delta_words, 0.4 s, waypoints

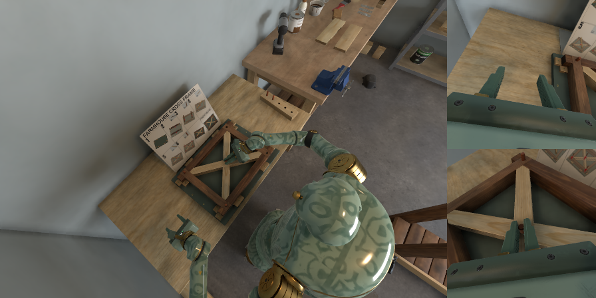R -35 1000 425, -77 55 -31, -37 0 93, 10. L -265 915 97, -65 57 50, 61 0 79, 60. Base. Camera 1912, -5 89 45, 100 5 0

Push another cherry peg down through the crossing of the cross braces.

R down 3 tipaway 0 open 19 L left 1 away 1 B500500500
